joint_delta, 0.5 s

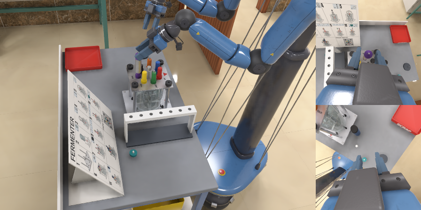R joints 25 2 112 23 -101 -57, 475 -302 228, 33 27 -90, 64 -77 0, 40. L joints -26 9 109 -8 -73 11, 585 -1 307, 69 -19 -70, -25 -97 1, 44. Torso joints 834. Base. Camera 778 896 959, -21 -66 -72, -97 24 7

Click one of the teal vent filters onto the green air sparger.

R500500501500500500500 L593500540557442427501 B500500500
